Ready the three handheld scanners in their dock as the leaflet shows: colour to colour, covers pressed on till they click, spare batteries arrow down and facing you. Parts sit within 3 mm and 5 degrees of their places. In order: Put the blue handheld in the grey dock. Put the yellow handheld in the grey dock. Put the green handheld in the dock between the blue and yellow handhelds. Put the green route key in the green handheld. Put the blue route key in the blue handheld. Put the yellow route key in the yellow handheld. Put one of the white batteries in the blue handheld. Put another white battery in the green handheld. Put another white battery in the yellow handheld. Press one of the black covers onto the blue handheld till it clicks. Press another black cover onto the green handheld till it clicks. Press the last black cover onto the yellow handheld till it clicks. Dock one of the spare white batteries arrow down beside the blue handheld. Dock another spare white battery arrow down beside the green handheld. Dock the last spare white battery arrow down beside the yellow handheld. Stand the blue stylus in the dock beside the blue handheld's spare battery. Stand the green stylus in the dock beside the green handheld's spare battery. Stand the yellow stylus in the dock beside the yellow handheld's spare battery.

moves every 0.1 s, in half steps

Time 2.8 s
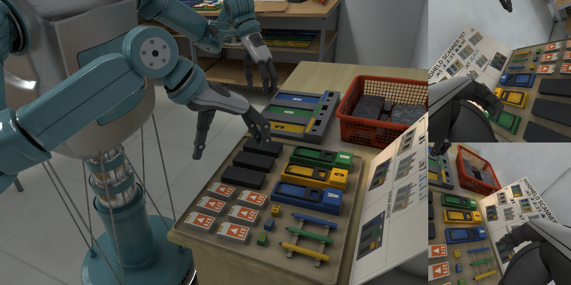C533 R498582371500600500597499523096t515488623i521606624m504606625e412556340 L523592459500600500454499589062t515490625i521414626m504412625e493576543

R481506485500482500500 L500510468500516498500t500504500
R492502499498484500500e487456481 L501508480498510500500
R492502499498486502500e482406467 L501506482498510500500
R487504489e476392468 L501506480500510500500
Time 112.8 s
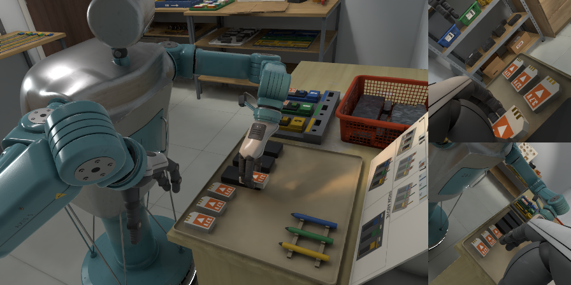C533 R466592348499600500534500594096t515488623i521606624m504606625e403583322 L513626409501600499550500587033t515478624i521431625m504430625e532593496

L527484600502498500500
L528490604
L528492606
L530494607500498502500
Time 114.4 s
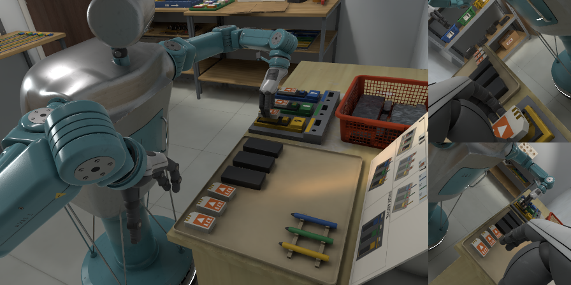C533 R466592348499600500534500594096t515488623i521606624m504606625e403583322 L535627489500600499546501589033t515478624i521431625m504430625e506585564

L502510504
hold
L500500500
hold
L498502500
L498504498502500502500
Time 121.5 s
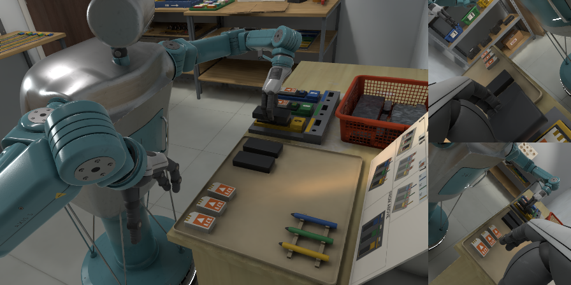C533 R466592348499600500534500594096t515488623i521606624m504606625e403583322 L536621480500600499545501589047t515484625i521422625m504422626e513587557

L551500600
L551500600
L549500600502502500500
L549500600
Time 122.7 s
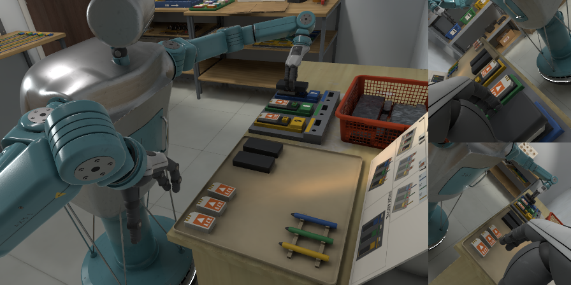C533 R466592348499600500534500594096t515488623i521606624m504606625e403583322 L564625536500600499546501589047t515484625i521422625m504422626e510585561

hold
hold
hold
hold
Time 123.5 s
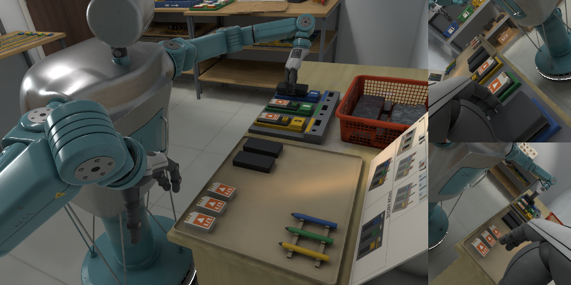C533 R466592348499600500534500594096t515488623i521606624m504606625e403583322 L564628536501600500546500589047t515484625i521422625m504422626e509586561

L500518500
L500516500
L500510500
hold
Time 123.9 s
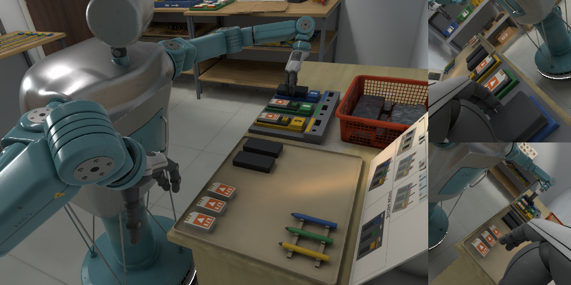C533 R466592348499600500534500594096t515488623i521606624m504606625e403583322 L564630536501600500546500589047t515484624i521422625m504422626e509586561

hold
L500500502
L500494502
hold
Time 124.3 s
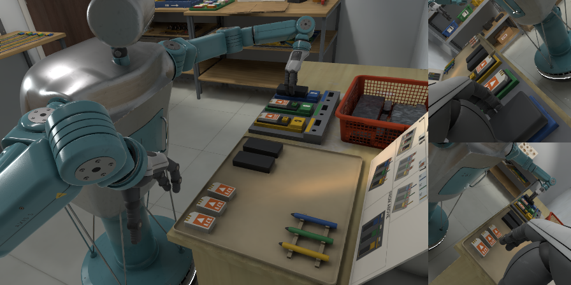C533 R466592348499600500534500594096t515488623i521606624m504606625e403583322 L564629536501600500546500589047t515484625i521422625m504422626e509586561

hold
L502506502m501512497
L502512502
hold
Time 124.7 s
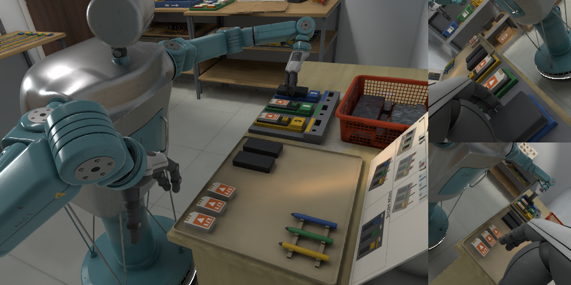C533 R466592348499600500534500594096t515488623i521606624m504606625e403583322 L564630536501600500546500589047t515484625i521422625m504422626e509586561

hold
L500500500
hold
L500502500
L500508500
L500514500
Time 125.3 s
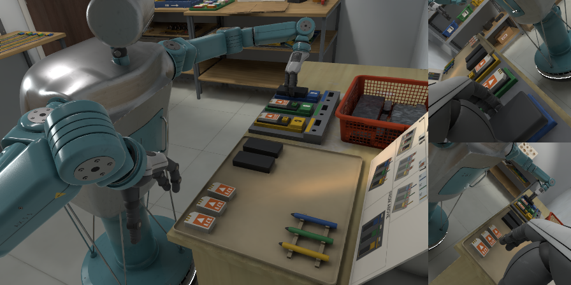C533 R466592348499600500534500594096t515488623i521606624m504606625e403583322 L564631536501600500546500589047t515484625i521422625m504422625e509586561

L500520500
L500524500
hold
hold
L502512502
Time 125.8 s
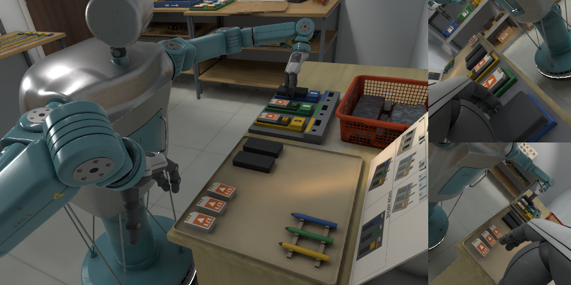C533 R466592348500600500534500594096t515488623i521606624m504606625e403583322 L564631536501600499546500589047t515485624i521423625m504422625e509587561

L502504502
L500502502
hold
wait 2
L502502500t501484498i500510499m500505499
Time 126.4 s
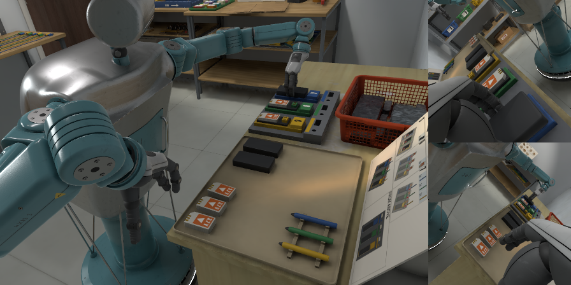C533 R466592348499600500534500594096t515488623i521606624m504606625e403583322 L564631536501600500546500589047t515485624i521423625m504422625e509587561

Lt500501500i500501500m500501500
Li500499500m500499500
L500502502t500502500i500499500m500499500
Lt500501500i500498500m500498500
L500500500t500502500i500498500m500498500
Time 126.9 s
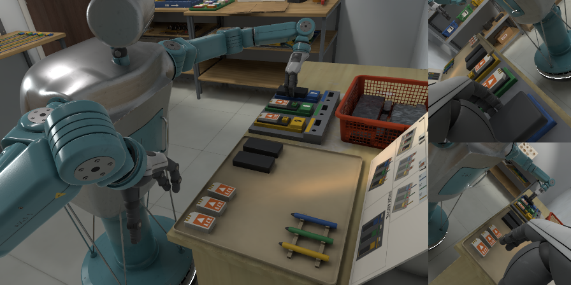C533 R466592348499600500534500594096t515488623i521606624m504606625e403583322 L564631536501600500546500589053t515487625i522420625m504419625e509587561

L500498500t500506500i500493500m500493500
L500490500t500505500m500494500
L500470500t500503500i500497500m500497500
L497452492
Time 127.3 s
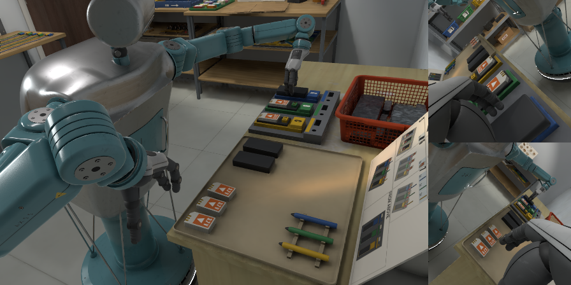C533 R466592348499600500534500594096t515488623i521606624m504606625e403583322 L564627536501600500546500589063t515492625i522414626m504414625e509586561

L481456460
L465472429
L457488411
L453498402
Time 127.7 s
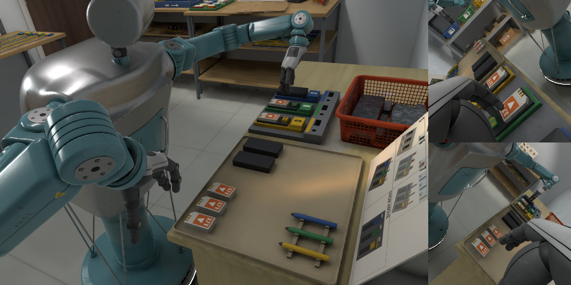C533 R466592348499600500534500594096t515488623i521606624m504606625e403583322 L558622524501600501546499589063t515492625i522414626m504414625e507584564

L451504400
L449504400
L449504400e508498495
L451504400
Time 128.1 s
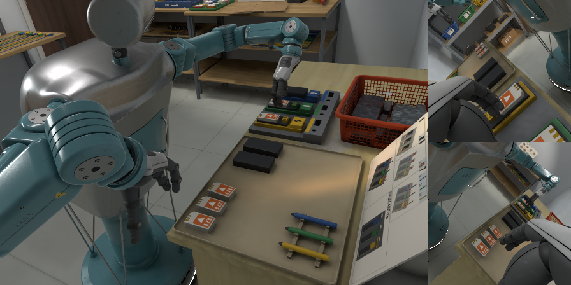C533 R466592348499600500534500594096t515488623i521606624m504606625e403583322 L546622500501600501546499589063t515492625i522414626m504414625e506584564

L453504400
L451504400498502502500
L451504400
L451504400
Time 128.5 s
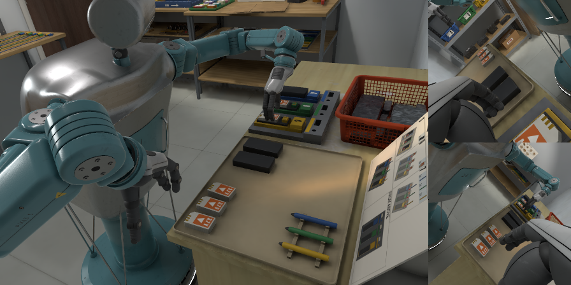C533 R466592348499600500534501594096t515488623i521606624m504606625e403583322 L537623481500600501547499588063t515492625i522414626m504414625e512587558

L451504400
L451504400
L451504400e543512437
L451504402e541510429
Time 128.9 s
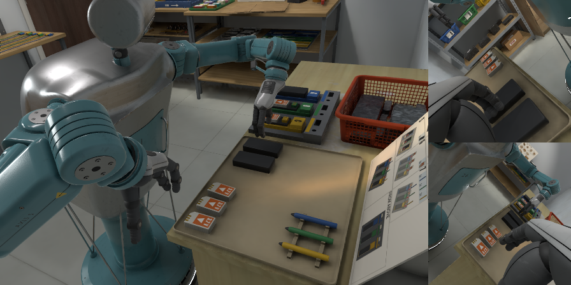C533 R466592348499600500534501594096t515488623i521606624m504606625e403583322 L525624457500600501547499588063t515492625i522414626m504414625e522591546

L453510404e538512425
L455518408
L463524425
L474528446500500500500
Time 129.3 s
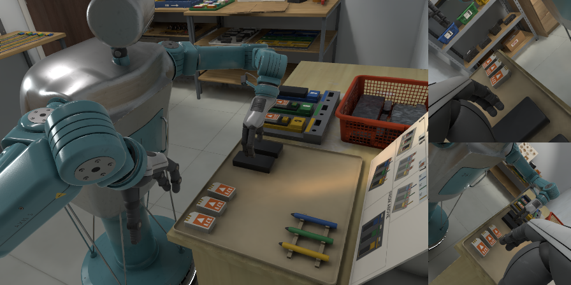C533 R466592348499600500534501594096t515488623i521606624m504606625e403583322 L517627441500600501547499588063t515492625i522414626m504414625e528594530

L486518471
hold
hold
hold
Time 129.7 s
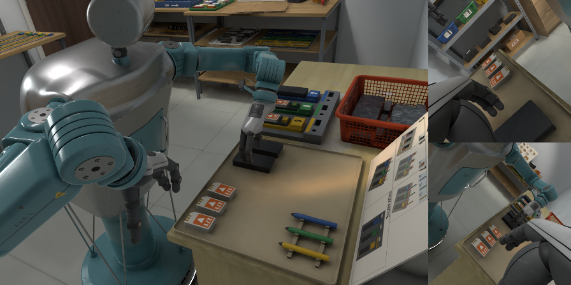C533 R466592348499600500534500594096t515488623i521606624m504606625e403583322 L515630438500600501547499588063t515492625i522414626m504414625e529595527

L502512500
L500524502498502500500
L500530502
L500532500t500497500i500502500m500503500
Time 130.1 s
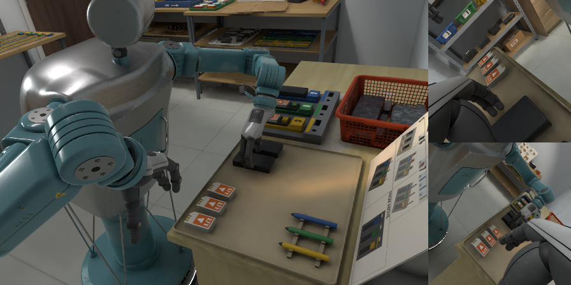C533 R466592348499600500534500594096t515488623i521606624m504606625e403583322 L515634438500600500548500588063t515492625i522414626m504414625e529597528

L502524500t500495500i500505500m500505500
L500512500m500505500
L500504500t500496500i500505500m500505500
Lt500496500i500505500m500505500
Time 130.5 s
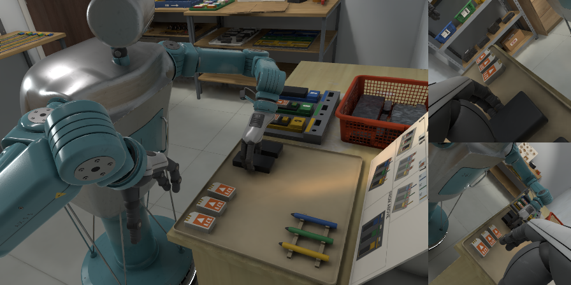C533 R466592348499600500534500594096t515488623i521606624m504606625e403583322 L516637438500600500548500588052t515487625i521420626m504420626e528599528

Li500505500m500505500
Lt500496500i500503500m500501500
Lt501485498i499509499m500504499
Lt502474495i499515497m500507498
Lt502471493i499518496m500509497
Lt502470493i499520496m500512497
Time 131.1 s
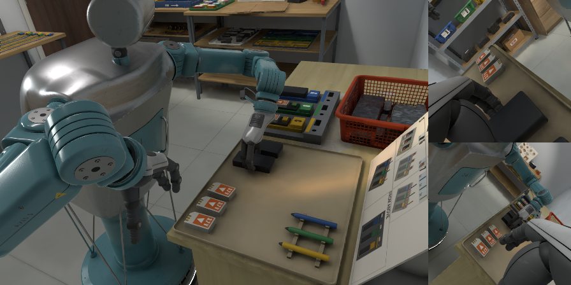C533 R466592348499600500534500594096t515488623i521606624m504606625e403583322 L516637438500600500548500588048t515485624i521422625m504422625e528599528

L500496500
L500472500
L502446502
L509430519e505462512
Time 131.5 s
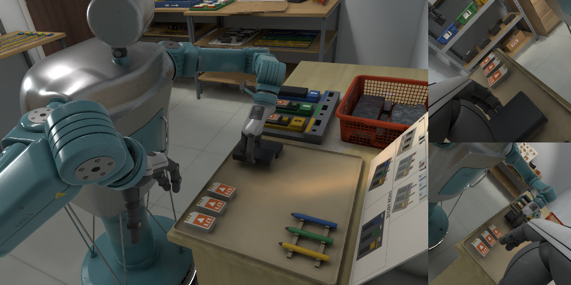C533 R466592348499600500534500594096t515488623i521606624m504606625e403583322 L516629438500600500548500588047t515485624i521423625m504423625e529597528

L519428542
L533452569
L543482589
L549498602
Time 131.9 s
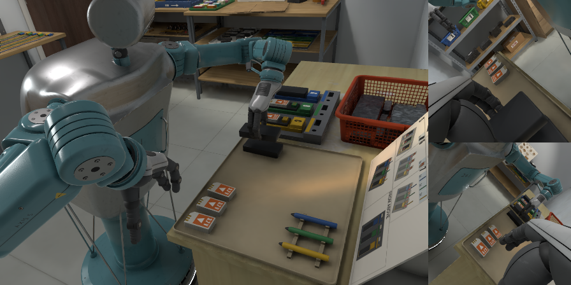C533 R466592348499600500534500594096t515488623i521606624m504606625e403583322 L523621454500600499548500588047t515485624i521423625m504423625e525591539

L550500604
L549502602
L549502602e453480563
L551500602
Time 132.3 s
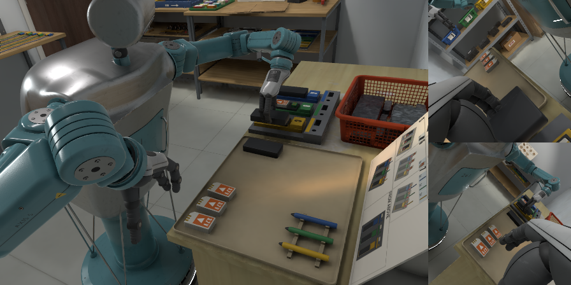C533 R466592348499600500534500594096t515488623i521606624m504606625e403583322 L534621476500600499548501588047t515485624i521423625m504423625e515588555

L551500602
L549502602
L549500602
L549500602
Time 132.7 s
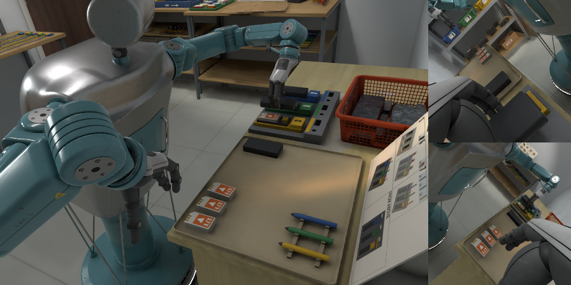C533 R466592348499600500534500594096t515488623i521606624m504606625e403583322 L545621498500600499548501588047t515485624i521423625m504423625e508585563

L547504598502498498500
L537518575
L523532546
L511526519
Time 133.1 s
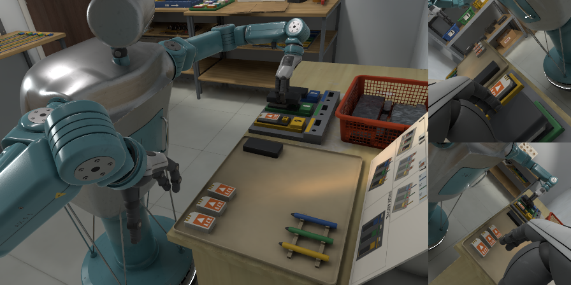C533 R466592348499600500534500594096t515488623i521606624m504606625e403583322 L551625512501600499547500588047t515485624i521423625m504423625e505584565

hold
L500500500
hold
hold
L498502498t501470493i500520496
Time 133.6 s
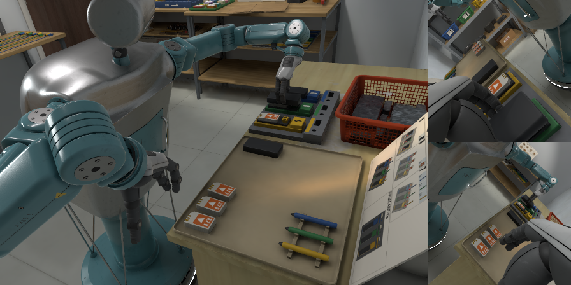C533 R466592348499600500534500594096t515488623i521606624m504606625e403583322 L551626512501600500547500588047t515485625i521423625m504423625e505585565

L498506498502502500500
L498512498
L500516498
L500516500
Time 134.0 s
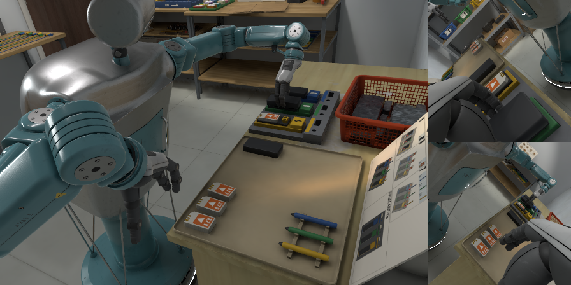C533 R466592348499600500534500594096t515488623i521606624m504606625e403583322 L551629512501600501548499588047t514485624i521423625m504422625e505585565

L500516500
L500510500
hold
hold
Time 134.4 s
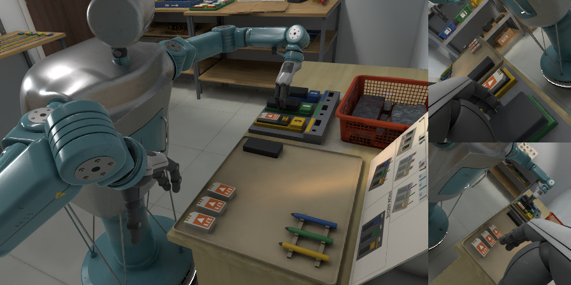C533 R466592348499600500534500594096t515488623i521606624m504606625e403583322 L551630512501600501547499588047t514485624i521423625m504422625e505585565

L500506500
L500514500
L500518500
L500520500
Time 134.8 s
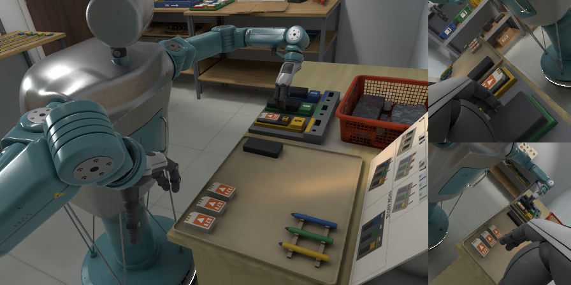C533 R466592348500600500534500594096t515488623i521606624m504606625e403583322 L551631512501600500547499588047t514485624i521423625m504423625e505585565

L500520500
hold
L500510500t503469493
L500500500
L500500500
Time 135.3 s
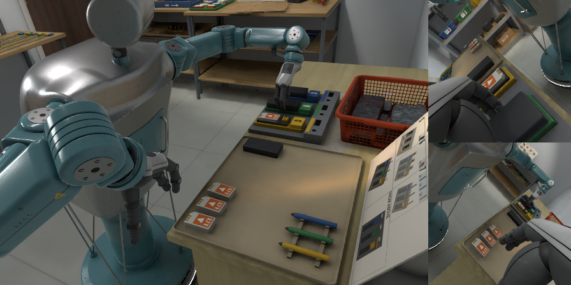C533 R466592348499600500534500594096t515488623i521606624m504606625e403583322 L551631512501600501547499588047t514486624i521423625m504423625e505585565

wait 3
L500500500t502477495i499515497m500508498
Lt501492499i500505499m500503499
L500498500t500501500i500499500m500499500
Lt500501500i500499500
Lt500501500i500498500m500498500
Lt500502500i500498500m500498500
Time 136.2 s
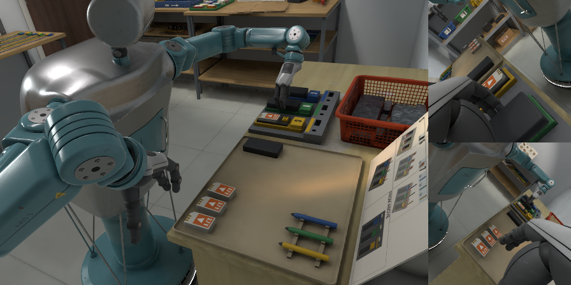C533 R466592348499600500534500594096t515488623i521606624m504606625e403583322 L551631512501600501548499588052t514488624i521422625m504421625e505586565

L500496500t500505500i500495500m500494500
L500490500t501505500i500494500m500494500
L500470500t501503500
L497454492
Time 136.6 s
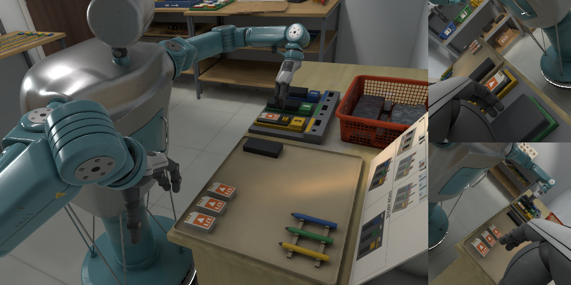C533 R466592348499600500534500594096t515488623i521606624m504606625e403583322 L551628512501600501548499588063t515493624i521415625m504415625e505585565

L483458461t500499500
L467474427
L457492407500502502500e517504485
L453502400e524504480
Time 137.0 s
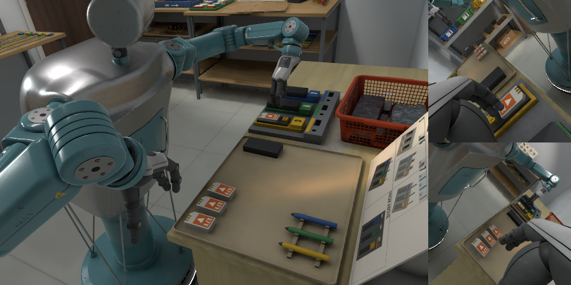C533 R466592348499600500534500594096t515488623i521606624m504606625e403583322 L545622498501600501548499588062t515492624i521415625m504415625e508585563

L453506400
L453508400498502500500
L453508400
L455508402498502502500
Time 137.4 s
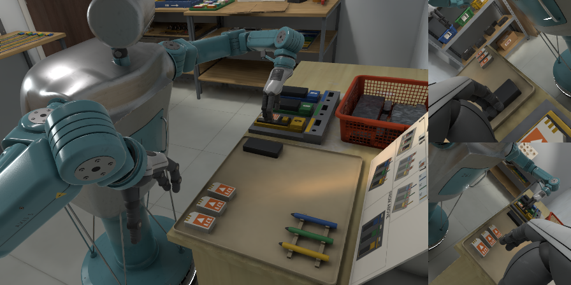C533 R466592348499600500534501594096t515488623i521606624m504606625e403583322 L535623477501600501549499587062t515492624i521415625m504414625e515588556

L455514402
L457520405498502500500e538516443
L464526423
L476526446
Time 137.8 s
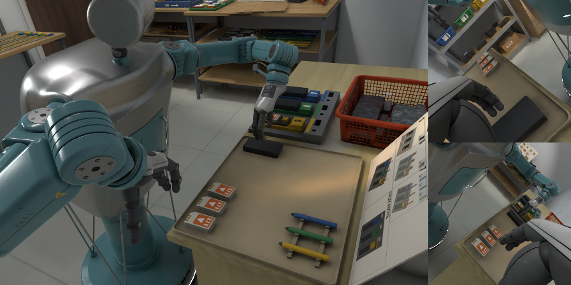C533 R466592348499600500534501594096t515488623i521606624m504606625e403583322 L526627458500600501550499586062t515492624i521415625m504414625e523592544

L488518473
L497508492
hold
hold
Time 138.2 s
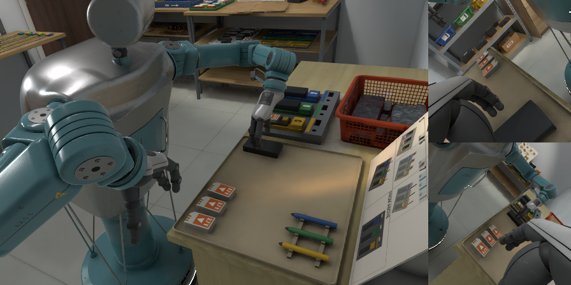C533 R466592348499600500534500594096t515488623i521606624m504606625e403583322 L524629454500600500550500586062t515492624i521415625m504414625e524593542

L500510502
L500522502
L500530500
L500532500t500497500i500503500m500503500
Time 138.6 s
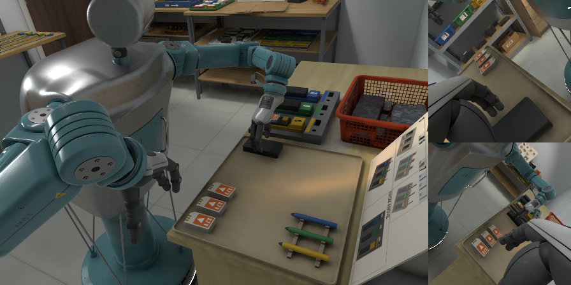C533 R466592348499600500534500594096t515488623i521606624m504606625e403583322 L524633454500600500550500587062t515492624i521415625m504414625e523595542

L500524500t500495500i500505500m500505500
L500512500i500505500
L500504500t500496500i500505500m500505500
L500502500t500496500i500505500m500505500
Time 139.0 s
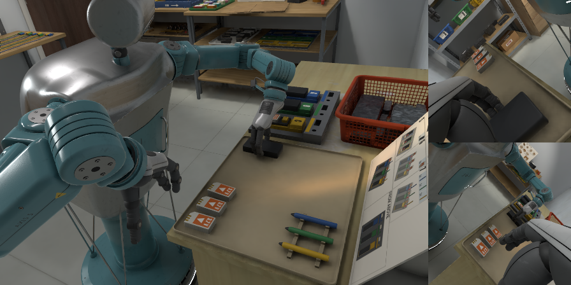C533 R466592348499600500534500594096t515488623i521606624m504606625e403583322 L524637454500600500550500586053t515487624i521420625m504420625e523596542

Lt500496500i500505500m500505500
Li500503500m500501500
Lt501484498i500509499m500503499
Lt502473495i499515497m500507498
Lt502470494i499518497m500509498
Lt502470493i499520496m500511498
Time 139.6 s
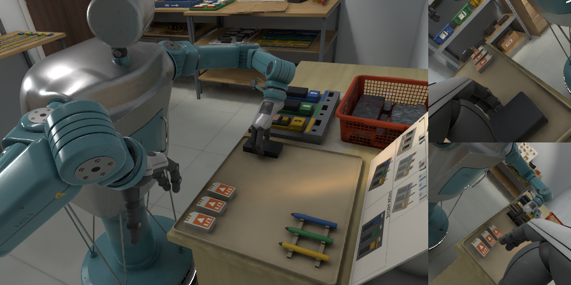C533 R466592348499600500534500594096t515488623i521606624m504606625e403583322 L524637454500600500550500586048t515485624i521422625m504422625e523596542

L500496500
L500480500
L500458502
L503434508
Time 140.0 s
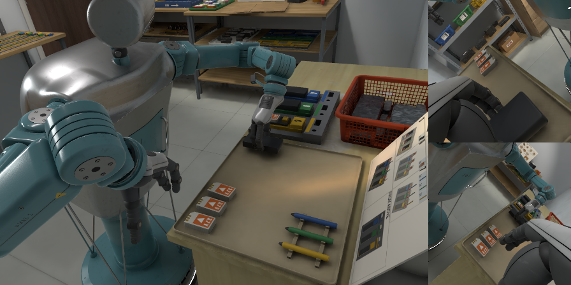C533 R466592348499600500534500594096t515488623i521606624m504606625e403583322 L524631455500600500550500586047t515485625i521422625m504422625e523595542

L509424519
L521446546500498500500
L533476575
L538494589500496502500e459480563
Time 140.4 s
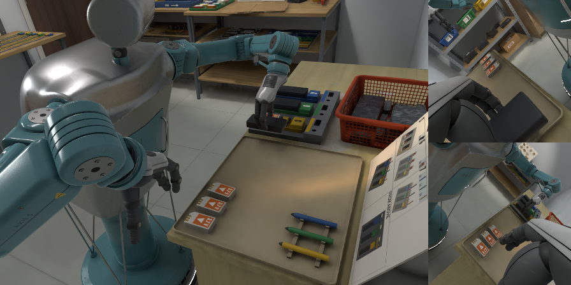C533 R466592348499600500534500594096t515488623i521606624m504606625e403583322 L529621464500600500549500587047t515485625i521422625m504422625e520590548

L537498591e458478559
L538500589500496500500
L536506583502496500500
L526518560
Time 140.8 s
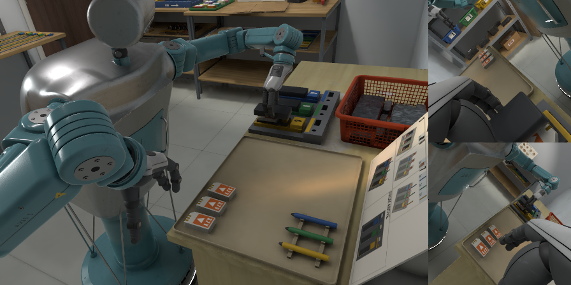C533 R466592348499600500534500594096t515488623i521606624m504606625e403583322 L536621483500600499547501588047t515485625i521422625m504422625e511586560

L513530535
L507522515
hold
L500500500
hold
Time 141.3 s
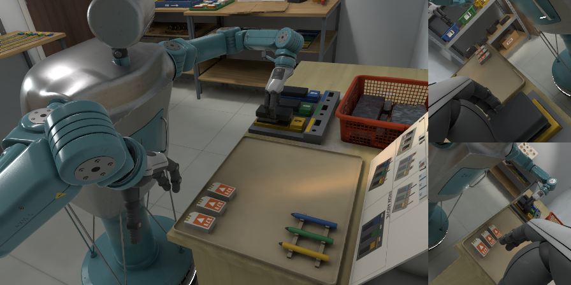C533 R466592348499600500534500594096t515488623i521606624m504606625e403583322 L538626487500600500547500588047t515485625i521422625m504422625e509586561

hold
L500504500
L498508500
L498512500
